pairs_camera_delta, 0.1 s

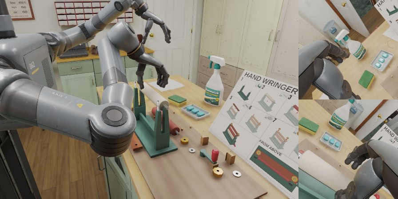R 7 -61 767, 3 91 41, 92 -19 35, 59, tips 17 9 123, 27 84 125, 6 84 125, -16 84 121. L 32 -276 920, 2 91 42, -98 10 -16, 96, tips 17 13 122, 29 -106 123, 6 -107 125, -18 -107 121. Base. Camera 503, -2 -91 -42

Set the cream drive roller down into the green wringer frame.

R: position x=+0 y=+3 z=+1 grip=-2 thumb thumb_x=+0 thumb_y=+3 thumb_z=+0 index index_x=+0 index_y=-1 index_z=+0 middle middle_x=+0 middle_y=-1 middle_z=+0 ring ring_x=+0 ring_y=-1 ring_z=+0 | L: position x=+0 y=+0 z=+0
